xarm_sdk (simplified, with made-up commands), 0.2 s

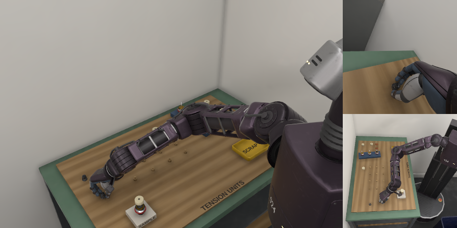R 535 -343 26, 0 0 -100, 85 -52 0, 21, tips 13 22 105, 20 56 105, 6 55 106, -8 34 55, -18 33 50. Base. Camera 377 370 837, -8 -81 -58, -99 12 -2
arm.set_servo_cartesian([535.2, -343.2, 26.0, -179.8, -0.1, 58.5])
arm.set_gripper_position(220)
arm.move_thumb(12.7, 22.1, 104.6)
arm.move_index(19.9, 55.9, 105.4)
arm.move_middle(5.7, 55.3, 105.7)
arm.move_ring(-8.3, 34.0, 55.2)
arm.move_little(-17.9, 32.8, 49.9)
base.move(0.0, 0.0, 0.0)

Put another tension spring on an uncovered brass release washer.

arm.set_servo_cartesian([535.5, -342.8, 24.1, -179.9, -0.1, 58.5])
arm.set_gripper_position(134)
arm.move_thumb(12.7, 26.6, 104.5)
arm.move_index(19.9, 51.0, 105.3)
arm.move_middle(5.7, 49.4, 105.7)
arm.move_ring(-8.4, 34.4, 55.0)
arm.move_little(-17.4, 32.9, 49.2)
base.move(-0.1, -0.1, 0.0)
